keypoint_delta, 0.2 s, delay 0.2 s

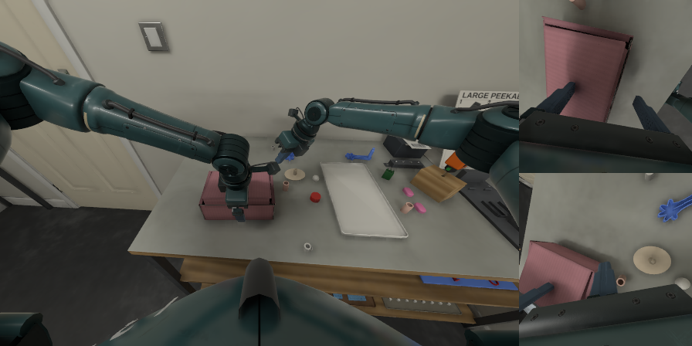R 69 373 467, -41 89 19, 81 26 52, 0. L -49 393 312, 1 96 28, 0 28 -96, 105. Base. Head 0 43. Camera 484, 0 68 73, 100 0 0

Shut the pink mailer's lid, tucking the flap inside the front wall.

R530469439473489503528489564 L500509498500500493500501503 B500500500 E501500
